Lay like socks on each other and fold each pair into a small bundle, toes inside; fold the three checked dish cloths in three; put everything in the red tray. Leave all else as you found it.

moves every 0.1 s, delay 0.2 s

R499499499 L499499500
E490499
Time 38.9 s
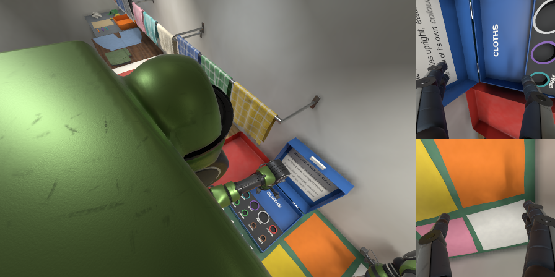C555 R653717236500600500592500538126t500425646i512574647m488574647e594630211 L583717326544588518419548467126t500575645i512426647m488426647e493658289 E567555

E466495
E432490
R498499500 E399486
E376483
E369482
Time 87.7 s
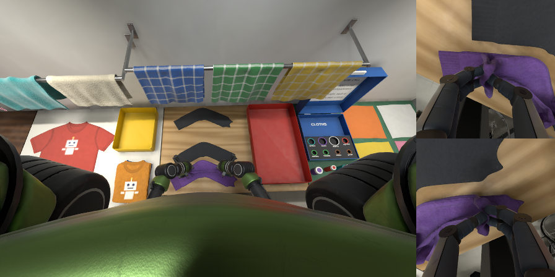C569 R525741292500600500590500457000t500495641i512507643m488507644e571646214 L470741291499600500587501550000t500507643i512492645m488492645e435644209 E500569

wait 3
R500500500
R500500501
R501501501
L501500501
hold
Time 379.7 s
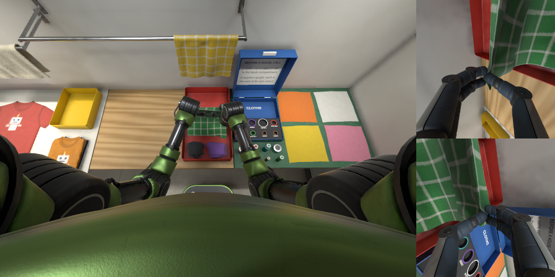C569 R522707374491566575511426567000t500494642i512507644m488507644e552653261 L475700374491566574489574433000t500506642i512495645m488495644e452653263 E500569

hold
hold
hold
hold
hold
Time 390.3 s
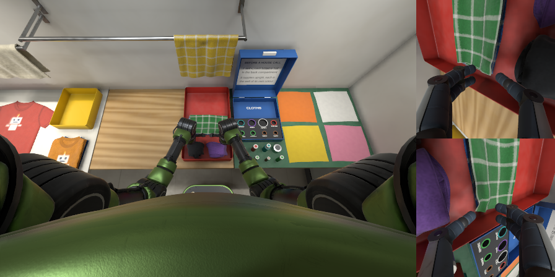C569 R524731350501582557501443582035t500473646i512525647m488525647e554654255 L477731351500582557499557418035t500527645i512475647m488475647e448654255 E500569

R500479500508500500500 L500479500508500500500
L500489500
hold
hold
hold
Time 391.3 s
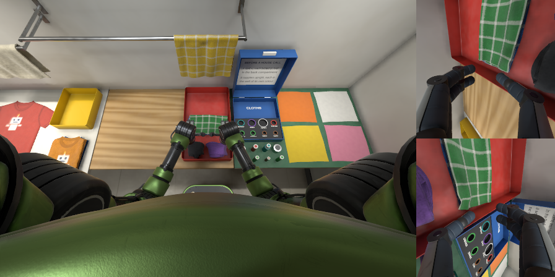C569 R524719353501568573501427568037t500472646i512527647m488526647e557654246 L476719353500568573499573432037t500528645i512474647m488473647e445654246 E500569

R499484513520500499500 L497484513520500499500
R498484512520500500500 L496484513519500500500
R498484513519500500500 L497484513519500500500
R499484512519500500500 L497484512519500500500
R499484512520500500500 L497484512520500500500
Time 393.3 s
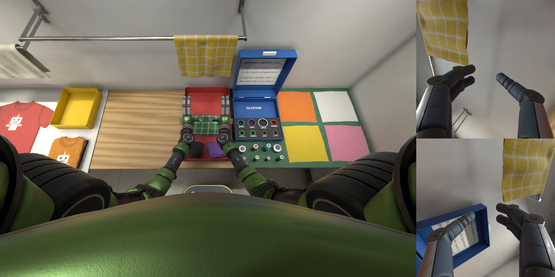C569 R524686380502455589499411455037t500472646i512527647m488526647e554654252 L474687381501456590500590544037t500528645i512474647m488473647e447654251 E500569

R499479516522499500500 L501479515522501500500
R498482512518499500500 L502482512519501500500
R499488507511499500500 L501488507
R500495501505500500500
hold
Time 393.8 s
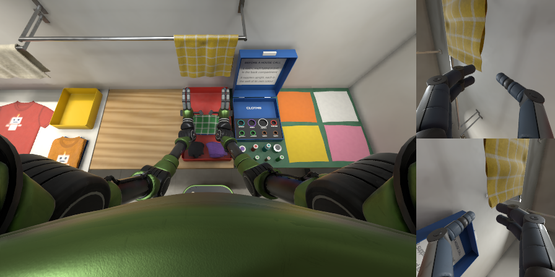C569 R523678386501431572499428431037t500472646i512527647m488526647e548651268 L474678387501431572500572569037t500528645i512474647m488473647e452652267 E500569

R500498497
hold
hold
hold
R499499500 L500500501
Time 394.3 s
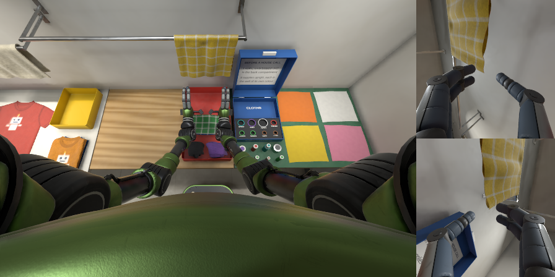C569 R523677387501429571499429429037t500472646i512527647m488526647e547651272 L474677387501429571501571571037t500528645i512474647m488473647e453651270 E500569

R499499500
hold
hold
hold
R501490504 L500490505
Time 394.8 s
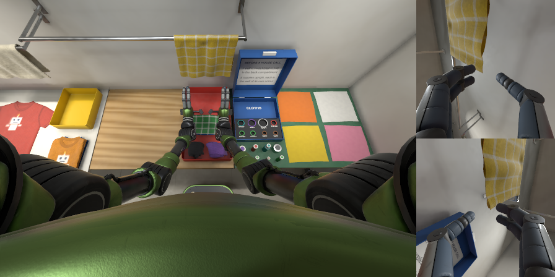C569 R523677387501429571499429429037t500472646i512527647m488526647e547650272 L474677387501429571500571571037t500528645i512474647m488473647e453651270 E500569

R501482510 L500480512
R502474514 L500473517
R502473514 L499472517
R501474511 L499473513
R501476507 L499475508
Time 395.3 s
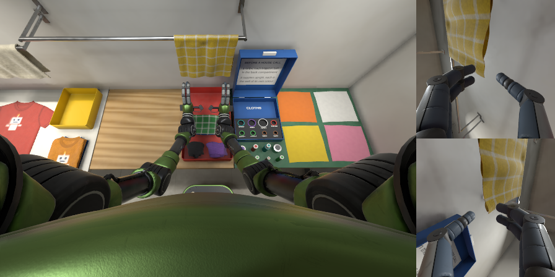C569 R523671391501429571499429429037t500472646i512527647m488526647e548651271 L474671391501429571501571571037t500528645i512474647m488473647e453651270 E500569

R500480503 L500480503
R500484501 L500484500
R500488499 L500487499
R500490499 L500488499
R500491498 L500491496
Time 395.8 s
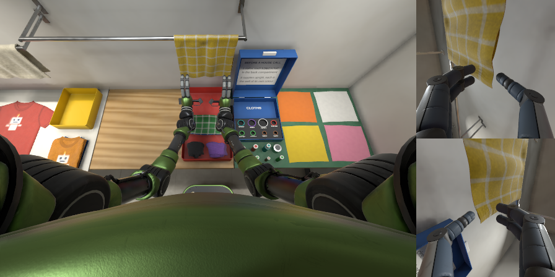C569 R524663394501429571499429429037t500472646i512527647m488526647e549651268 L474662395501429571500571571037t500528645i512474647m488473647e452652268 E500569

R500492498 L500494493
R500492497 L500497490
R500491497 L500496490
R500491497 L500494492
R500491497 L500491495
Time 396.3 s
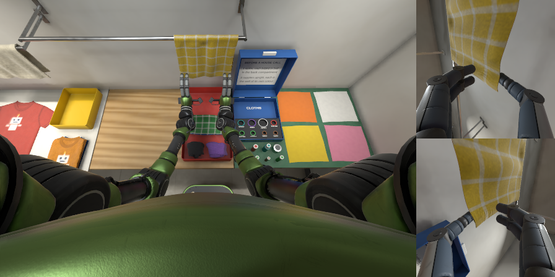C569 R524659393501429571499429429037t500472646i512527647m488526647e550652266 L474660393501429571500571571037t500528645i512474647m488473647e451652265 E500569

R500492498 L501491497
R500492498 L500490498
R500494498 L500493498
hold
hold
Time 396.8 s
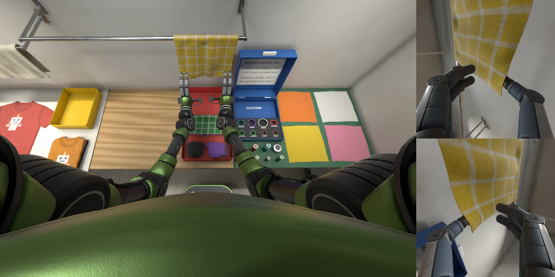C569 R524656393501429571499429429037t500472646i512527647m488526647e550652264 L474656391501429571501571571037t500528645i512474647m488473647e450653262 E500569

R500499499
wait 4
R500499498 L500498498
hold
L500499498
hold
hold
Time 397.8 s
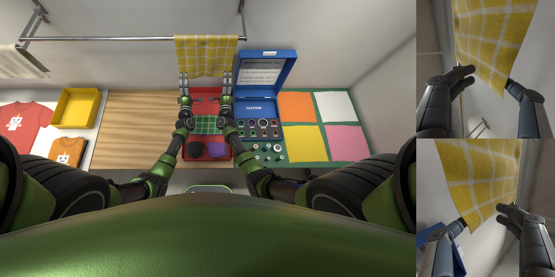C569 R524655392501429571499429429037t500472646i512527647m488526647e551652264 L474656391501429571501571571037t500528645i512474647m488473647e450653261 E500569

Rt500501500i500499500m500499500 L501500499t500499500i500501500m500501500
R501500499t500506498i500496499m500496499 L501501500t500495499i500504499m500504499
R501501499t500504500i500496500m500497500 Lt500497500i500504500m500503500
R500502499t500503499i500497499m500497499 L500501500t500495500i500505500m500505500
R500502500t500508498i500493499m500493499 L500501500t500496500i500504500
Rt500504500i500496500m500496500 L500502501t500496500i500505500m500505500
R500501500i500497501m500497501 L500502501t500496500i500505500m500505500
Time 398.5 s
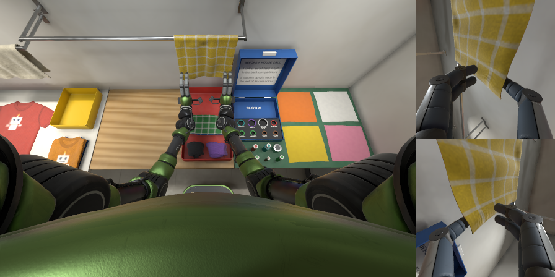C569 R524656392501429571499429429029t500477645i512523646m488523646e550652264 L474656391501429571500571571028t500523645i512478647m488477646e450653262 E500569

R500501499t500501502i500497501m500497501 Lt500496500i500505500m500505500
R500502499t500503501i500496500m500496500 L500501500501500500500t500496500i500505500m500505500
R500502499t500504500i500495500m500495500 L500501500t500496500i500505500m500505500
Rt500505500i500495500m500495500 L500502501t500496500i500505500m500505500
R500502499t500505500i500495500m500495500 Lt500496500i500505500m500505500
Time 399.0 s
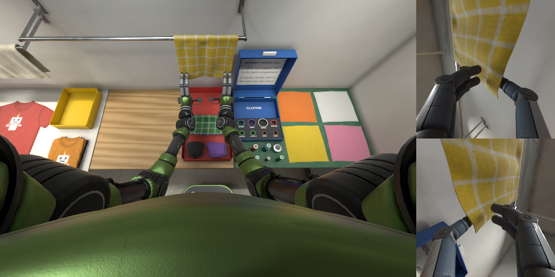C569 R524657393501429571499429429018t500482646i512517647m488517646e550652265 L474657392501429570501570571016t500517645i512485646m488484646e450653263 E500569

Rt500505500i500495500m500495500 L500502501t500496500i500505500m500505500
R500502499t500505500i500495500m500495500 Lt500496500i500505500m500505500
Rt500505500i500495500m500495500 Lt500496500i500505500m500505500
Rt500505500i500495500m500495500 Lt500496500i500505500m500505500
R500499499t500505500i500495500m500495500 Lt500496500i500505500m500505500
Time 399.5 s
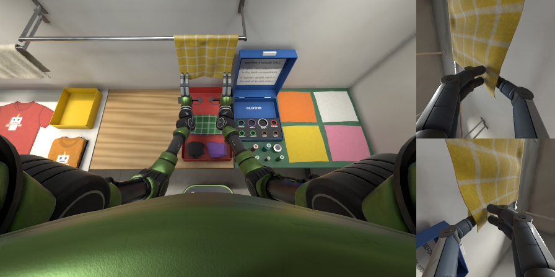C569 R524658393501429571499429429003t500489645i512510647m488510647e550652265 L474658393501429570500570571003t500511645i512492647m488491647e451652264 E500569

Rt500505500i500495500m500495500 Lt500496500i500505500m500505500
Rt500506500i500494500m500494500 Lt500495500i500505500m500506500
Rt500505499i500495499m500495499 Lt500494499i500505499
Rt500511495i500491496m500491496 Lt500492497i500507497m500507497
Rt500519490i500484492m500484492 Lt500484492i500514493m500513493
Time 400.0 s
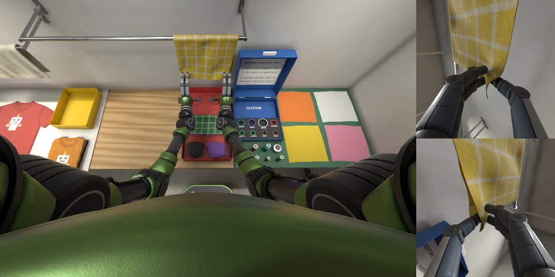C569 R524658393501429571499429429000t500493647i512506648m488506648e550652266 L474658393501429570500570571000t500509647i512495648m488495648e451652264 E500569

Rt500523487i500481490m500481490 Lt500478487i500519490m500518490
Rm500482491 Lt500478488
Ri500482491
hold
hold
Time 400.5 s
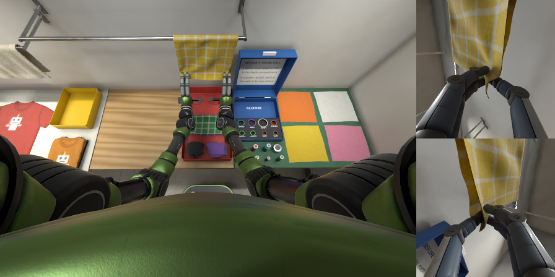C569 R524658393501429571499429429000t500495646i512504647m488504647e550652266 L474658393501429570501570571000t500507646i512498647m488497647e451652264 E500569

R500492489499499500500 L500492490498500500500
R500485480497499500500 L500485480496500500500
R500479471496500500500 L500479472495500500500
R500477468495500500500 L500477469496500500500
R499477468495500500500 L500476470496501500500
R499478470495499500500 L500477471495501500500
R500479469495500500500 L500479469494500500500
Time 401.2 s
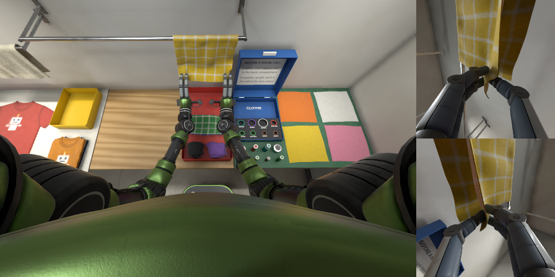C569 R524653385501432574499426432000t500495646i512504647m488504647e554654255 L474653386500433574501574567000t500507646i512498647m488497647e447654253 E500569

R500481465494500500500 L501481465493500500500
R500482461493500500500 L501483461493500500500
R500483459493500500500 L500483459493500500500
R500483459493500499500 L500483459493500500500
R500483460493500499500 L500483460493500500500
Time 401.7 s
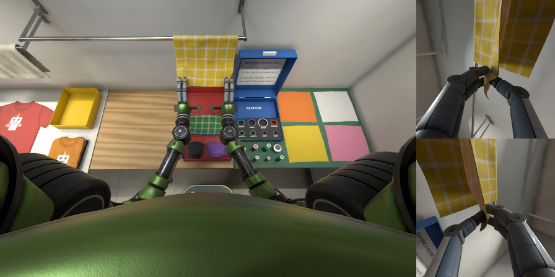C569 R523644371501440580500420440000t500495646i512504647m488504647e561653239 L474644372501440580501580560000t500507646i512498647m488497647e441653237 E500569

R500487461494500500500 L500487462494500500500
R500491462495500500500 L500491462495500500500
R500495462496500500500 L500495462496500500500
R500496461497500500500 L500496461497500500500
R500496461497500500500 L499496461497500500500
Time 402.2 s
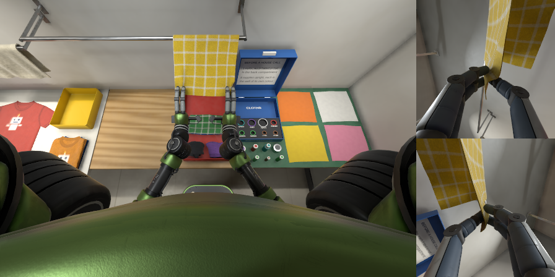C569 R523638355500448586500414448000t500495646i512505647m488504647e571650227 L474639356501449586501586551000t500507646i512498647m488497647e431649223 E500569

R500496463497500500500 L499496463497500500500
R500497474 L499496474
L500498487
hold
hold
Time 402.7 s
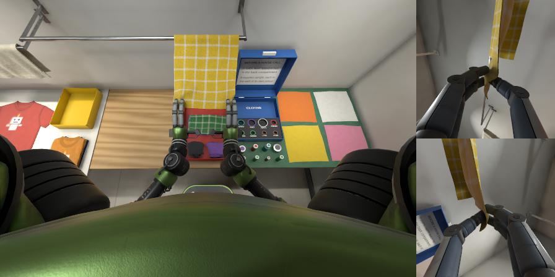C569 R523637340500453588499412453000t500495646i512505647m488504647e584645221 L474637340501453588501588547000t500507646i512498647m488497647e418643216 E500569

hold
hold
hold
hold
hold
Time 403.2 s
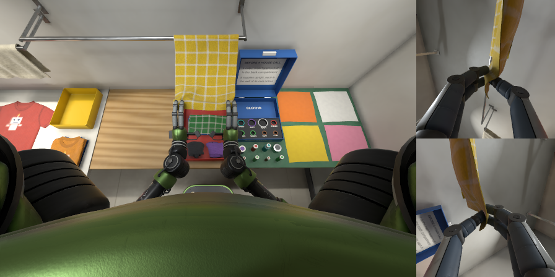C569 R523637339500453588499412453000t500495646i512505647m488504647e585645221 L474637339501453588501588547000t500507646i512498647m488497647e418643215 E500569

hold
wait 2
R500500492499500501500 L500500492
R500501484 L500501484499500500500
R499502478498500501500 L500502478498500500500
R499502478 L500502477498500501500
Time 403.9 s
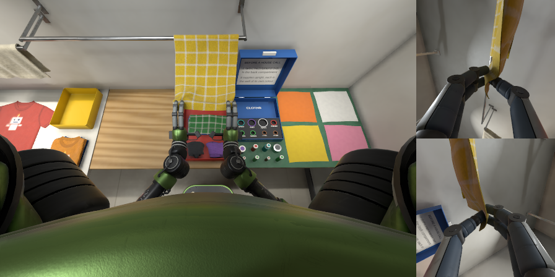C569 R523637337500453588500412453000t500495646i512505647m488504647e585645221 L474637338501453588501588547000t500507646i512498647m488497647e417643216 E500569

R500502478498501500500 L500502478498499501500
R500502480 L500502480
R500501486 L500501486
hold
hold
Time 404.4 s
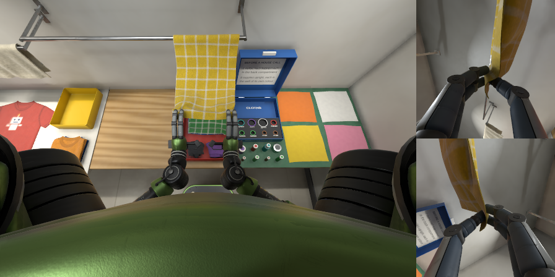C569 R523638328501456590500410456000t500495646i512505647m488504647e594642224 L474638329501456590500590544000t500507646i512498647m488497647e407639217 E500569

hold
hold
hold
L500500500
R499500500 L500501500t500480489
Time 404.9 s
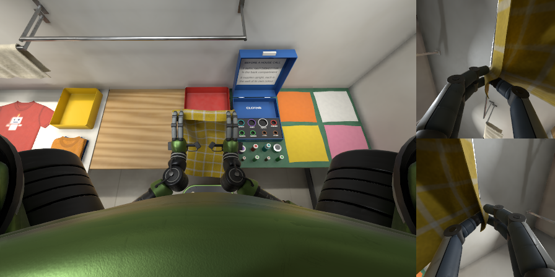C569 R523638327501456590500410456000t500495646i512505647m488504647e596642225 L473638328501456590500590544000t500507646i512498647m488497647e405639218 E500569

hold
hold
L501500500
hold
hold
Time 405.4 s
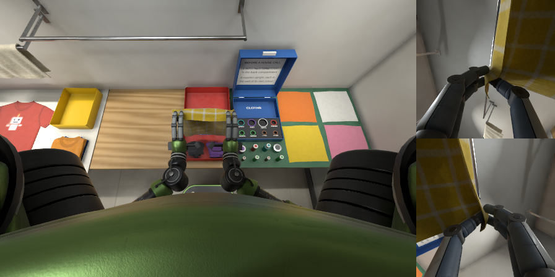C569 R523638328501456590500410456000t500495646i512505647m488504647e596642225 L473639328500456590500590544000t500507646i512498647m488497647e405639218 E500569

hold
hold
hold
hold
hold
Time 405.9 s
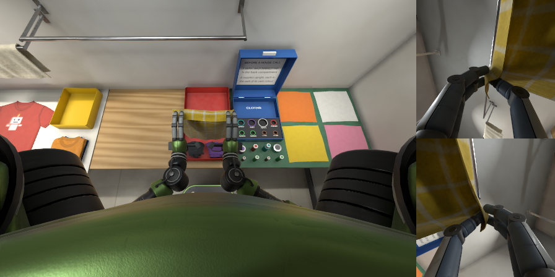C569 R523638328501456590500410456000t500495646i512505647m488504647e596642225 L474639328501456590500590544000t500507646i512498647m488497647e405639219 E500569

hold
hold
hold
hold
hold
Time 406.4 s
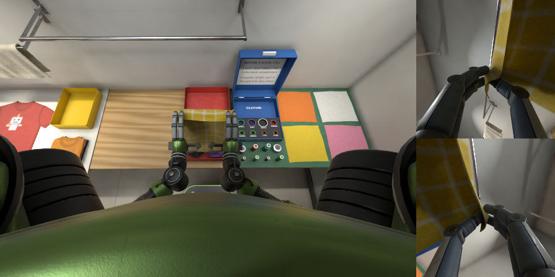C569 R523638328501456590500410456000t500495646i512505647m488504647e596642225 L474639328501456590500590544000t500507646i512498647m488497647e405639219 E500569

hold
hold
hold
hold
hold
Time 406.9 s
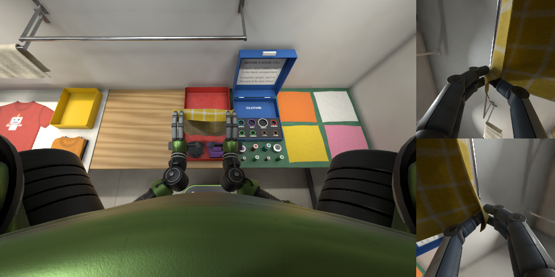C569 R523638328501456590500410456000t500495646i512505647m488504647e596642225 L474639328501456590500590544000t500507646i512498647m488497647e405639219 E500569

hold
hold
hold
hold
hold
